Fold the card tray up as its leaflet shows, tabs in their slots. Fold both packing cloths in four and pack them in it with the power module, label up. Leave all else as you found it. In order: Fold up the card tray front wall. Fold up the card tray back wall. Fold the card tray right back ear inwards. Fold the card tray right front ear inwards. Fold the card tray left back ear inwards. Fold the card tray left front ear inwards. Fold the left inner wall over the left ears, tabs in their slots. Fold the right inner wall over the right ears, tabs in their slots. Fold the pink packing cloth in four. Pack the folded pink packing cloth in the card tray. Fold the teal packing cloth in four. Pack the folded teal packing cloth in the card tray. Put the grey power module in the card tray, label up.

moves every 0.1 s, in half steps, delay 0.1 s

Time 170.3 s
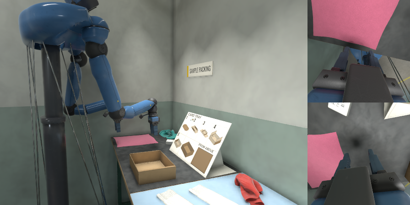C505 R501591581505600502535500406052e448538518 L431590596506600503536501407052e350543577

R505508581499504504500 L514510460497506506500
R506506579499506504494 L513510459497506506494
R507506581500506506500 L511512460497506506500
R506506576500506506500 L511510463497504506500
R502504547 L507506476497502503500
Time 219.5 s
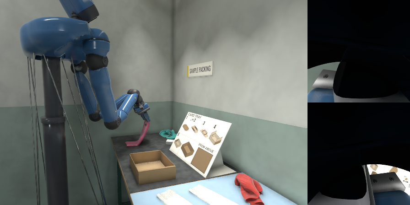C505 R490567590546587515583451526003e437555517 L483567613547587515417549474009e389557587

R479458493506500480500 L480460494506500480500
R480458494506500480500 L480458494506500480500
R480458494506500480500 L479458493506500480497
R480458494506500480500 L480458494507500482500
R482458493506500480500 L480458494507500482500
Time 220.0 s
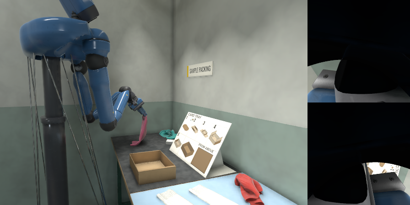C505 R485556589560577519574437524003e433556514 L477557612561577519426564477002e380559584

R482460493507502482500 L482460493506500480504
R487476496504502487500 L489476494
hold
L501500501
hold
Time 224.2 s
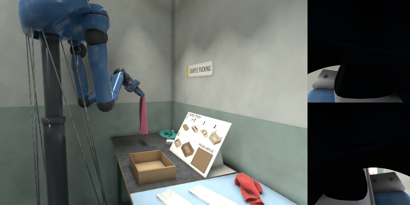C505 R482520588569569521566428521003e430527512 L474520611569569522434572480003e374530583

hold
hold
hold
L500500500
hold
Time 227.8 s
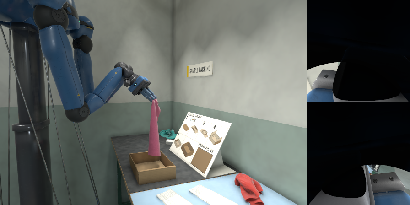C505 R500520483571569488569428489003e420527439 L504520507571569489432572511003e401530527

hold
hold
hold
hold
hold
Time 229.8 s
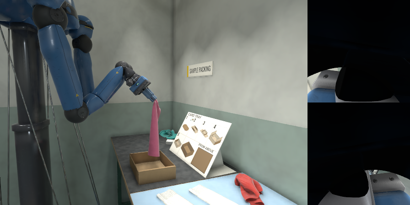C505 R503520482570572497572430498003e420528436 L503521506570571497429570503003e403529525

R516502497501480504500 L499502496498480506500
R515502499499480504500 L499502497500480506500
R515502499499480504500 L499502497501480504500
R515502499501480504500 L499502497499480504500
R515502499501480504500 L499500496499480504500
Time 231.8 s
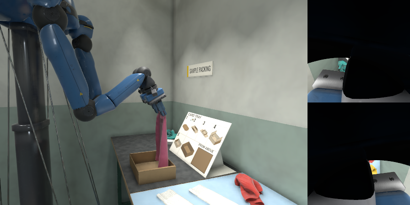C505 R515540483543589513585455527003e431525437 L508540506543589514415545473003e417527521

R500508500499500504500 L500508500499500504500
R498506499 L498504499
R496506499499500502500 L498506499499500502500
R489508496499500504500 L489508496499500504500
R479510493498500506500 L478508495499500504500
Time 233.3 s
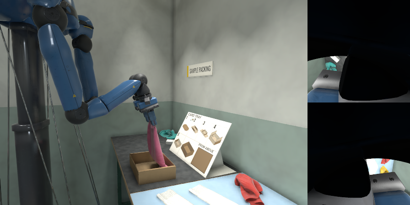C505 R500552478529595509591470528003e422528431 L493552501529595509409530471003e407529523

R473528491498500508500 L473528491498500508500
R475528492498500508500 L475526492498500508500
R485516495 L485518495498500506500
R496504499499500502500
R500500500
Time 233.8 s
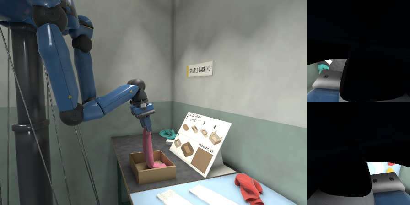C505 R495559476523597507593475529003e419529430 L487559500523597508407524471003e405529524

hold
hold
hold
L498498499
L498496499
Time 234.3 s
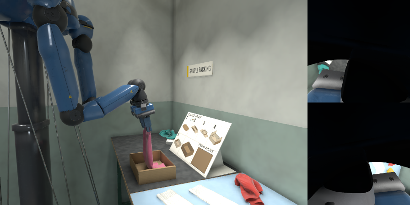C505 R495559476523597507593476529003e419529430 L488559500523597507407524471003e405529524

L498498499
hold
hold
hold
R511482504502500494500 L513482504502500494500
R527464509504500489500 L527464509504500489500
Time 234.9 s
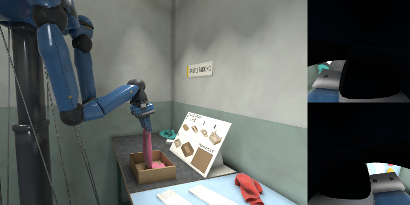C505 R495559476523597507593476529003e419529430 L487559499523597507407524471003e405529524

R533458509504500487500 L532458510504500487500
R533458509504500487500 L532458510504500489500
R532458510504500489500 L534458511504500487500
R532456510502500486500 L532458510504500487500
R527452509504500482500 L527452509506500483500
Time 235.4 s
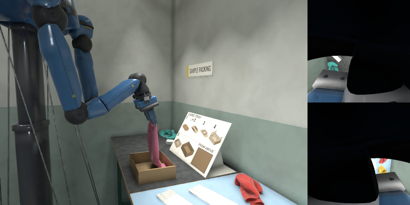C505 R504547479535593511589463528003e424527433 L497547503535593511411537472003e410528522

R521446507507500479500 L521446507507500479500
R519442506507500479500 L519444506507500477500
R519444506507500479500 L519444506507500477500
R515448505508500475500 L515446505508500475500
R511450504509500473500 L510450503509500473500
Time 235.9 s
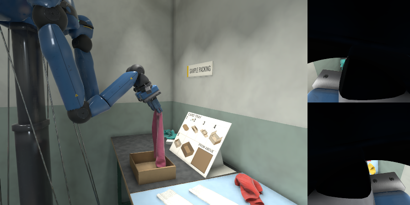C505 R510532481553583516580445525003e424527433 L503532504553583517421556475003e411528521

R508450502509500471500 L508452502509500473500
R506452502509500471500 L506452502509500473500
R506452502507500471500 L506450502509500473500
R506454502506500475500 L506454502509500473500
R504470501505500485500 L504472501506500483500
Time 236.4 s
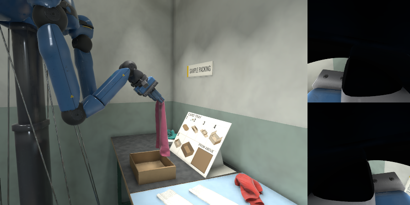C505 R512518482572565522562424520003e419529430 L505518505572565523437576481003e406529522

hold
hold
hold
hold
hold
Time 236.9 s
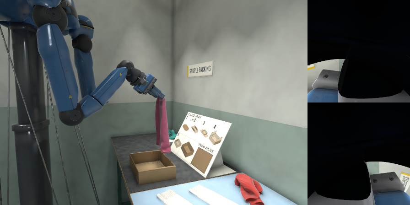C505 R513516482575562523559421519003e418529430 L505516505575562524441579482003e406529522

hold
B501504506
B504513518
B507525533
B509536547
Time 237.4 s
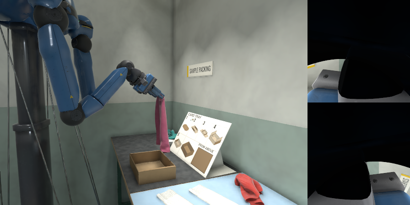C505 R512516489574562527558421520003e421529437 L504516512574561527442579480003e404529529

B510544558
B511549564
L496500509498500499500 B512552568
B512552570
B511549566
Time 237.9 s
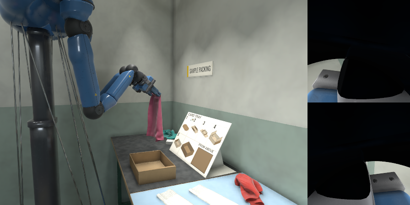C505 R507516549566562543552422534003e430529477 L493517569566562543448579466003e391529560

B510544560
L499496494 B508537550
B506528539
B505517525
hold
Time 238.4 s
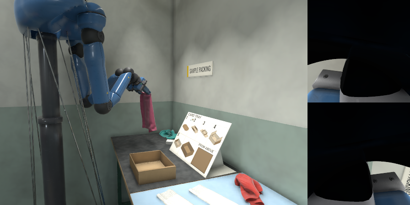C505 R490516594557562554544422544003e430529504 L473516611556562555456579457003e377529580

hold
hold
hold
L497500503
hold
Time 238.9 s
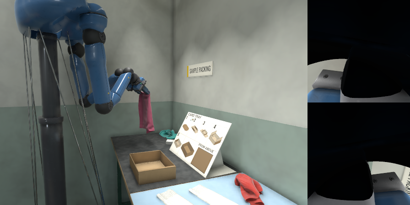C505 R491516592556562555544421543003e430529503 L474516609556561556456579457003e377529579

hold
hold
hold
hold
hold
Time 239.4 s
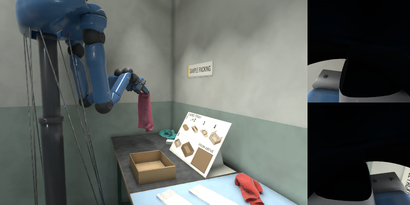C505 R490516594556562555544421544003e430529504 L473516611556562555456579457003e377529580

hold
hold
hold
hold
hold
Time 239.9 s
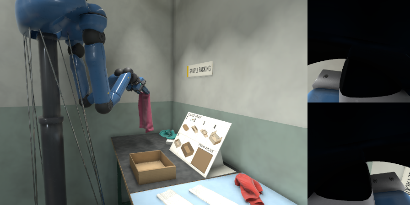C505 R490516594556562555544421544003e430529504 L473516611556562555456579457003e377529580

hold
hold
hold
R514504503499508501500 L518504507499508501500
R528510506497516503500 L540510512497516503500
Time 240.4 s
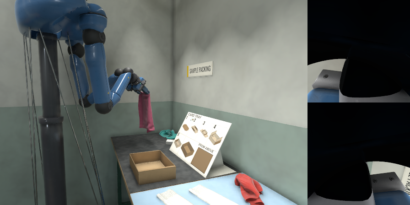C505 R490516593556562555544421544003e430529504 L473516610556562556456579457003e377529580

R535512507497518503500 L548512514497518503500
R537512506499518504500 L548512514499518504500
R535510504499518504500 L547510513499518504500
R532510504499516504500 L545510512497518503500
R531510503497516503500 L545510512497516503500
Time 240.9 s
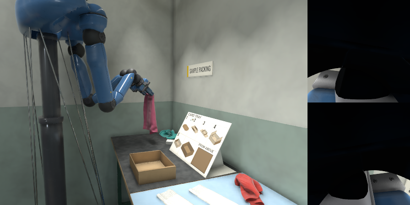C505 R500519595562565543554424536003e435527512 L486519615562565543446576464003e386527583

R532510504497518503500 L545510512497516503500
R534508506499518504500 L544510513499518504500
R532510504499518504500 L545510514499518504500
R532512504497518503500 L547510513497518503500
R532512504497518503500 L545510512497518503500
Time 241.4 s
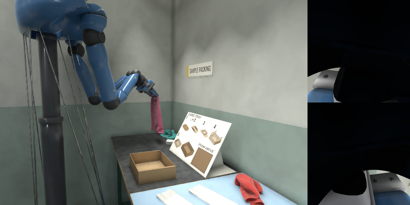C505 R508522596566568532561427529003e438525517 L498522618566568533438573471003e393525586

R532510504499518504500 L542510512499518504500
R530510504499516504500 L541510510499516504500
R520518503497510506500 L530518507497510506500
R510526501497504508500 L514528503496504507500
R507530501497500508500 L507530501497500508500
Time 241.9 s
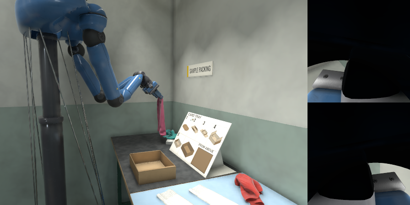C505 R516526598567571521568430521003e443522524 L509526621567572521432570479003e402521590

R504530501497500508500 L503528500497500508500
R493524496499500510500 L492524497497500508500
R482520493499500510500 L480520494499500510500
R476518493497500508500 L476518493499500510500
R472518491497500508500 L472520491497500508500
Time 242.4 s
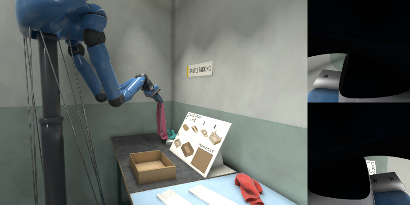C505 R515534597560578518575437523003e443522523 L508534620560578519426563477003e402521590

R460528488496500513500 L460530488496500513500
R451540484494500517500 L452540486494500517500
R448548484494500520500 L446546483494500520500
R448550484494500520500 L446550483494500520500
R451550484494500520500 L451550484494500520500
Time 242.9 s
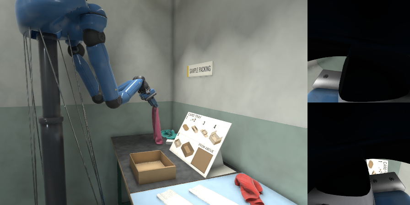C505 R503545594548586515583450525003e439524519 L496545617548586515417550474003e395524588

R455548486494500520500 L455546486494500520500
R458548486494500520500 L458546486494500520500
R456546487494500517500 L458548486494500517500
R453548487496500516500 L455550486494500514500
R452552486496500513500 L452552486496500513500
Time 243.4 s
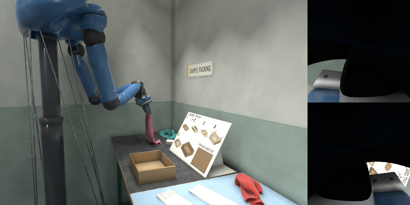C505 R492557590534593510589465527003e437525516 L485557613534594511411535472003e391525587

R451552484497500511500 L452552486497500511500
R451552484497498511500 L451552484497500511500
R452552486497498511500 L451552484497500511500
R453552484497500511500 L452552486497500511500
R452552486497500511500 L452552486496500510500
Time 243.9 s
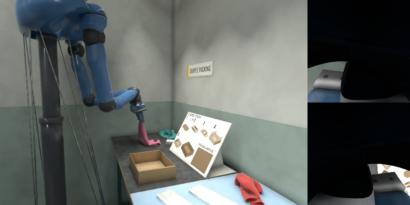C505 R478571586523597507593476529003e432527510 L471571609523597508407524471003e381528585

R452552486497500508500 L452552486496500510500
R453550484499500507500 L455550486
R455548486500500503500 L458546486
R456546487 L456546487
R458546486 L456546487
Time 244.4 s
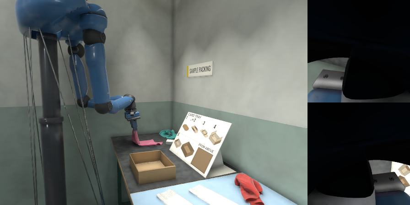C505 R464587581517598505594482529003e428529502 L457587605517598505406518471003e369530581

R458546486 L456546487
R458546488 L458548486
R458546488 L458548486
R459546487 L459544487
R463536488501500499500 L465536490501500499500
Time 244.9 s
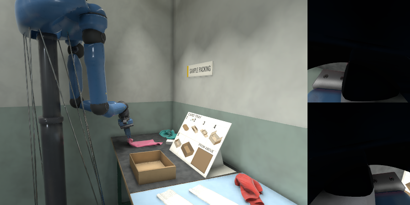C505 R452600578517598505594482529003e425530497 L445600601517598505406518471003e358530579

R470526490501500496500 L472526491501500496500
R475522491501500496500 L475520491501500493500
R476520493501500496500 L475520491501500493500
R476520493501500496500 L473522493503500494500
R476520493503500494500 L476520493501500496500
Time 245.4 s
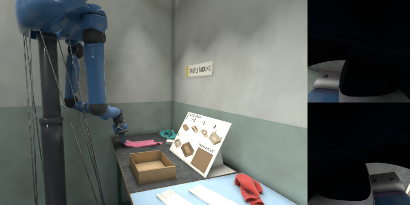C505 R445608575521598506593478529003e424530494 L437608598522597507407523471003e349529577

R486512494 L487512496
R496504499 L496504499
hold
hold
hold
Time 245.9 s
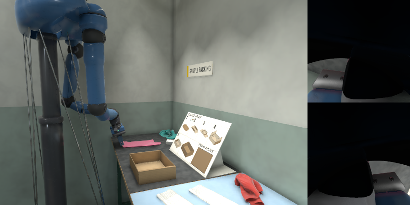C505 R442610575523597508593476528003e424530494 L435610598523597507407524471003e347528576

hold
hold
R499500501 L499500501
hold
hold
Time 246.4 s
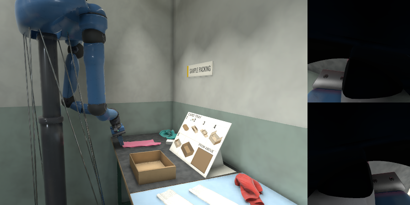C505 R442610575523597508593476528003e424530494 L435610598523597507407524471003e347528576

hold
R496506499 L496506499
R492512497500500500510 L492512497501500499510
R493508499500500500507 L492508497501500499507
R496500499500500500517 L496502499500500500517
